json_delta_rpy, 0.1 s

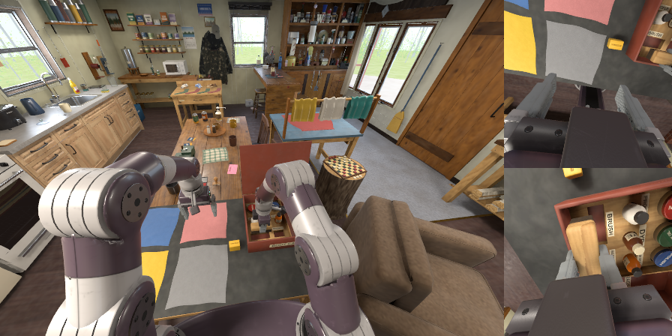R 465 -116 167, -1 1 -100, 100 0 -1, 34. L 433 132 357, 0 0 -100, 0 -100 0, 94. Base. Camera 28 -11 894, 77 -10 -63, -13 -99 0

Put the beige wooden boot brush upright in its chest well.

{"right": {"position": {"x": 5.1, "y": -1.7, "z": -15.6}, "grip": 0.32}}
